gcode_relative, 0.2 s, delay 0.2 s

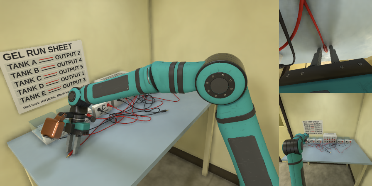R 809 153 15, -4 50 -87, -100 -9 0, 26. Camera 259 506 505, 46 -80 -40, -88 -47 -7

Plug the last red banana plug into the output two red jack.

G91 G1 X0.0 Y-0.2 Z-0.3 A0.0 B0.0 C0.0 S2.8
